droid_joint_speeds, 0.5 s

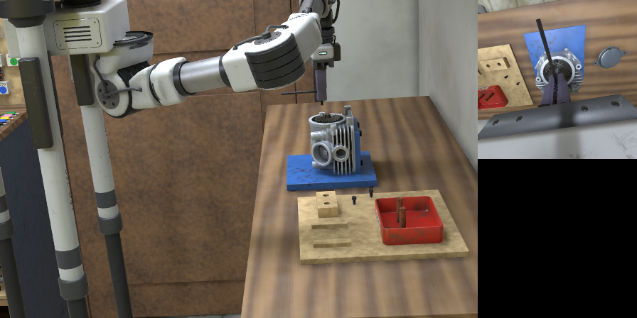R joints 32 100 -76 112 105 -99 -104, 638 190 195, 0 0 -100, -12 99 0, 4. Torso joints 651. Base. Camera 628 -1573 657, -10 94 -32, 99 8 -8

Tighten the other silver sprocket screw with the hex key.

[0.00, 0.00, 0.00, 0.00, 0.00, -0.01, -0.25, 1.00, -0.001, 0.000, 0.000, 0.000]
